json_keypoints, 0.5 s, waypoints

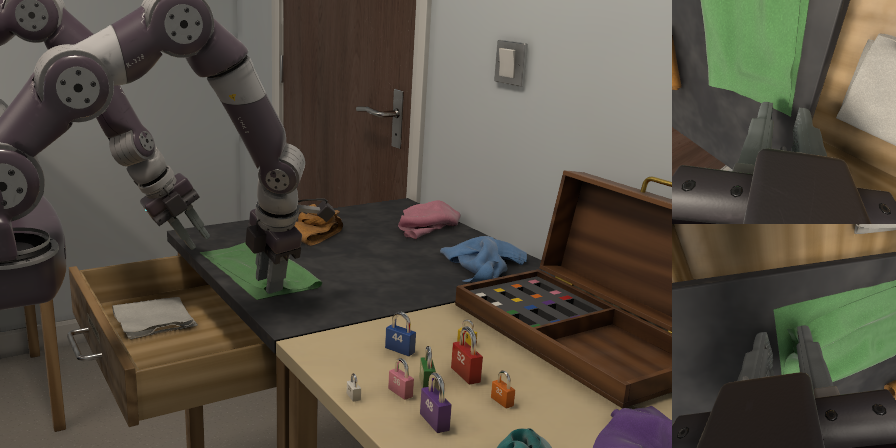R 472 -140 857, 3 31 -95, -12 94 31, 27. L 422 112 861, 51 0 -86, -86 1 -51, 23. Base. Camera -10 -1277 1363, 45 84 -31, 88 -47 2
{"right": {"points": [467.7, -177.3, 971.1, 474.4, -162.0, 850.0, 468.6, -117.6, 864.4]}, "left": {"points": [361.5, 112.2, 964.3, 403.9, 112.0, 849.9, 440.9, 111.7, 871.7]}, "base": [0.0, 0.0, 0.000]}

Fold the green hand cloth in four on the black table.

{"right": {"points": [466.5, -186.3, 1011.6, 477.7, -180.8, 889.6, 460.9, -135.0, 900.4]}, "left": {"points": [360.3, 119.0, 1008.1, 384.4, 117.8, 887.9, 430.7, 120.8, 907.8]}, "base": [0.3, 0.0, 0.000]}
